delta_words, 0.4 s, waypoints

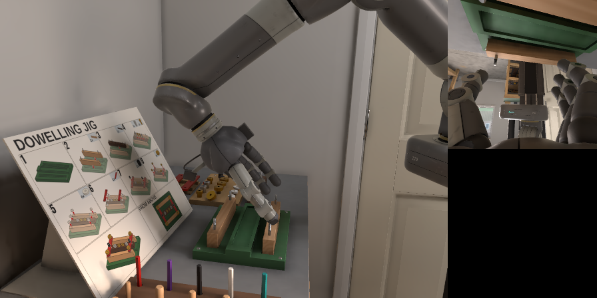R 90 277 741, 64 77 -1, 3 -1 100, 126, tips 0 -78 176, 30 71 178, 0 71 178, -30 74 178. Base. Camera 1243, 0 23 97, 100 -2 0

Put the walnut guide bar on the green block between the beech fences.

R right 5 up 1 away 97 tipnear 1 ccw 23 tipleft 11 close 29t500512500i500481500m500481500r500482500 B500500500
